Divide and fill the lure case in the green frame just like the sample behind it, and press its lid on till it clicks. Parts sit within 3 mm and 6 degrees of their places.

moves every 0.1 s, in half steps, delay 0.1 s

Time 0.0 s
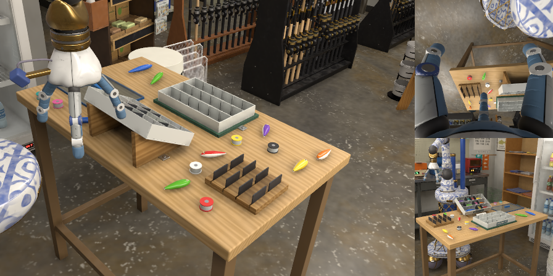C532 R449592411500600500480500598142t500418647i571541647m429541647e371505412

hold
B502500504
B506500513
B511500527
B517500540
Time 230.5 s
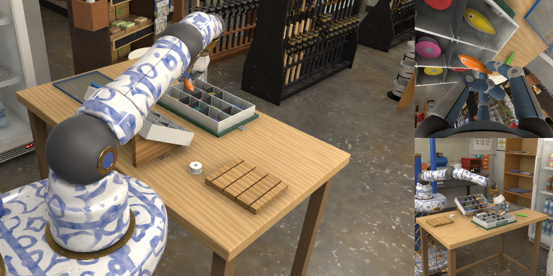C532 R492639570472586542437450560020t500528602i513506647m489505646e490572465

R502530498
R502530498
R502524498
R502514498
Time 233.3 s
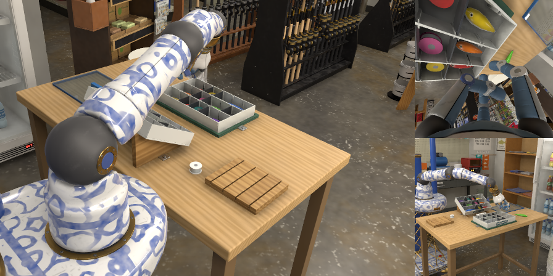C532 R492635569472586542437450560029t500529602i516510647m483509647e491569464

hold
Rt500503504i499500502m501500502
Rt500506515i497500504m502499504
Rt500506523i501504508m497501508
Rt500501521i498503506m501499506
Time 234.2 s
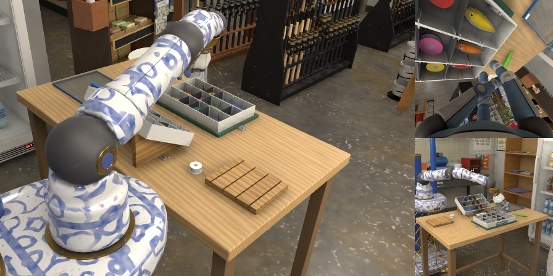C532 R492635569472586542437450560030t500532632i513513655m484509655e491569464

Rt500488508i496495485m505497485
Rt500476514i501496466m501500467
Rt500472514i507500462m497503460
Rt500479509i509503472m492505472
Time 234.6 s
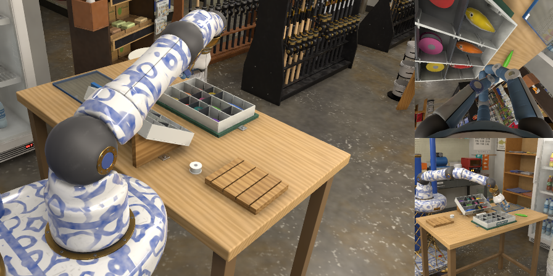C532 R492635569472586542437450560013t500522637i510505634m490504633e491569464

Rt500482508i503504482m497505482
Rt500493502i503503495m497503496
Ri502502496m498501497
hold
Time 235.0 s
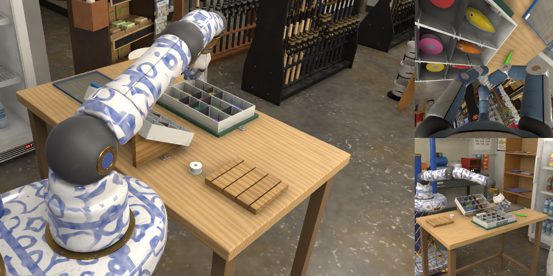C532 R492635569472586542437450560009t500501646i516509610m484509610e491569464

Ri500500498 B500504500
B500512500
B501522500
R498500502 B501530500
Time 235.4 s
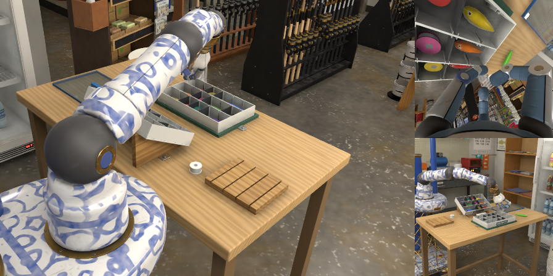C532 R490635571472586542437450560010t500500646i517510608m484509609e487569468

B501536500
B501542500
B501547499
B501551499
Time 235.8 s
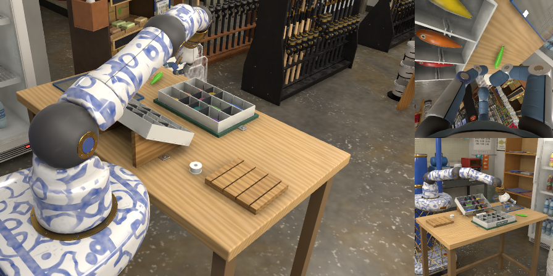C532 R477635585472586542437450560010t500500646i516510608m484509609e475569480

B501552500
B501553500
B501551500
B501548500
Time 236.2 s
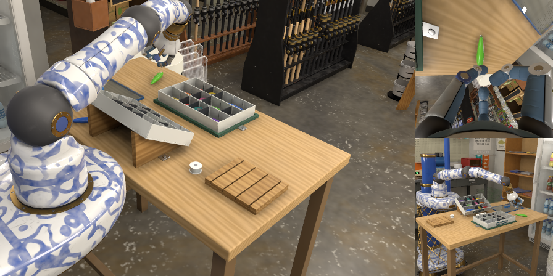C532 R461635601472586542437450560010t500500646i516510608m484509609e459569496

B501543500
B501537499
B501530500
B500523500
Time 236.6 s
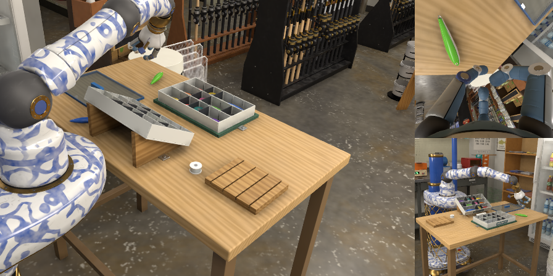C532 R450635612472586542437450560010t500500646i516510608m484509609e448569507

B500514500
hold
hold
hold
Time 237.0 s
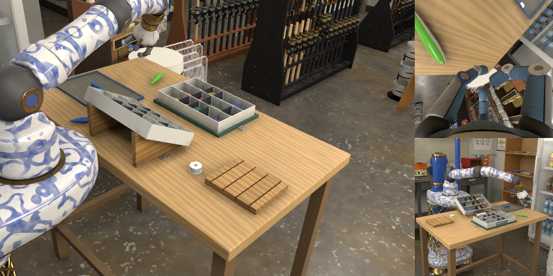C532 R447635615472586542437450560010t500500646i516510608m484509609e446569510

hold
hold
hold
R517498482495500495500
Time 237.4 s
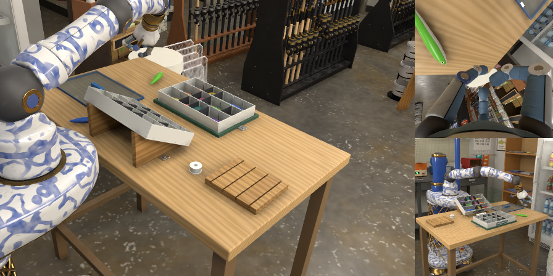C532 R447635614472586542437450560010t500500646i516510608m484509609e446569510

R538498461487500490500
R557498441478500483500
R566500430469500476500
R575500424460500468500
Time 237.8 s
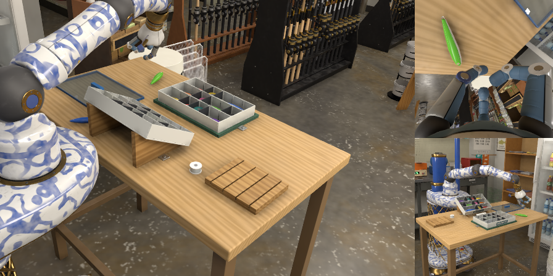C532 R457635605480593532433463565010t500500646i516510608m484509609e447564507

R580498420453500461500
R580500418451500461500
R578500418451500461500
R576502420454500465500
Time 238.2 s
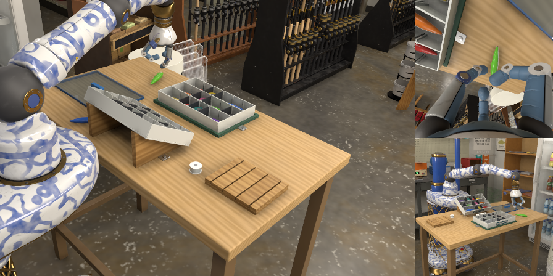C532 R477635585509600497429509570009t500500646i516510608m484509609e443569511

R571502425462500471500
R557508439473500478500
R538512457482498485500
R519510476
